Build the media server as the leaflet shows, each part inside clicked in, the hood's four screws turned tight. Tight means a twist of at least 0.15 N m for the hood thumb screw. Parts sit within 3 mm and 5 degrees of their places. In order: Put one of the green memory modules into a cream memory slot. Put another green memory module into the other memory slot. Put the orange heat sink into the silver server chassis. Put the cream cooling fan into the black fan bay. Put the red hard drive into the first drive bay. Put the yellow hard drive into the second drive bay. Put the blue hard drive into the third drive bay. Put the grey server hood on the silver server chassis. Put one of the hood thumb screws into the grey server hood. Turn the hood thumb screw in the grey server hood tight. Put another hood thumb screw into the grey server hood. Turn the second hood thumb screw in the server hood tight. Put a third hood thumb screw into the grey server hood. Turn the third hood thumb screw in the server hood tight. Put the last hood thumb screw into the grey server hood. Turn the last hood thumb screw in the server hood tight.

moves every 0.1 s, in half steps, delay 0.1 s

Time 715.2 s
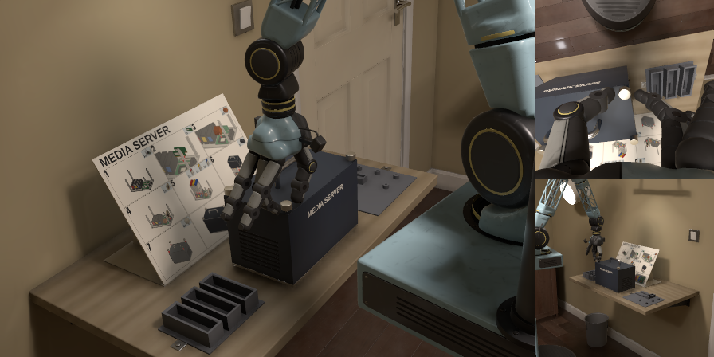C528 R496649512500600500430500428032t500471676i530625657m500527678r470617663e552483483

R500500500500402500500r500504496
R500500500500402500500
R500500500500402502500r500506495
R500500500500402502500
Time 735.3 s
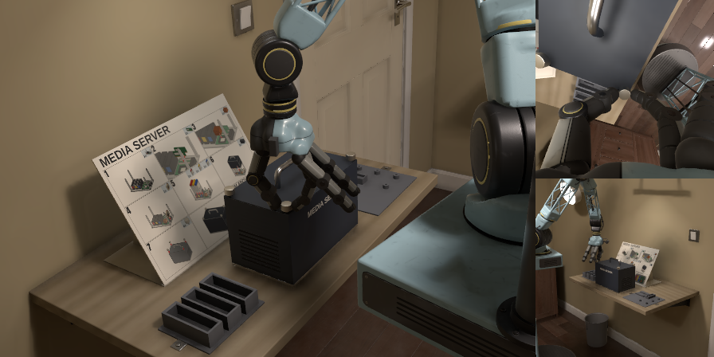C528 R496650512500600500595500470018t500478676i530624657m500519678r470624657e574495512

R500504500500570498500t500514494i500492506m500477490r500493506
R500504500500592498500t500514495i500492506r500492506
R500504500500602500500i500492506r500492506
R500504500500602500500i500492505r500492506
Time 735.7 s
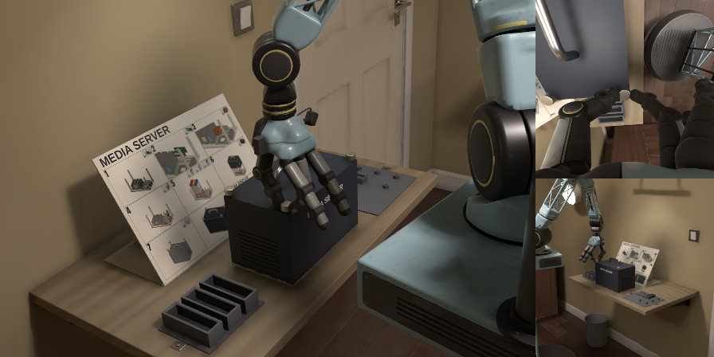C528 R496650512500600500564500423015t500479675i530615665m500518677r470615665e568491505

R500504500500602498500i500492505r500492505
R500504500498602498500i500492505r500492505
R500504500500602500500i500492505r500493504
R502504500500602500500i500492505r500492504
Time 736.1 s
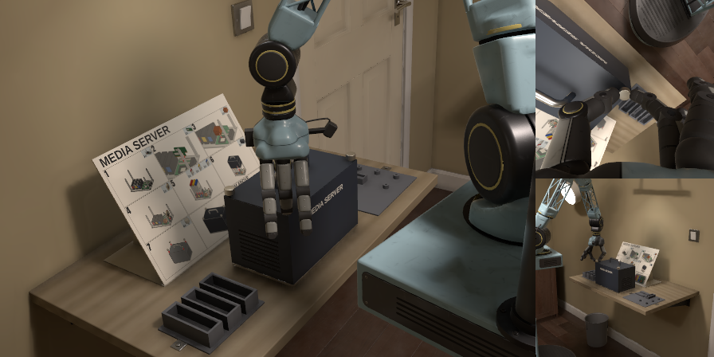C528 R496650512500600500491500400015t500479675i530606671m500518677r470606671e561487496

R502504500500600498500i500492504
R502504500500598498500r500494503
R502504500500596500500r500494503
R502504500500596500500i500497501
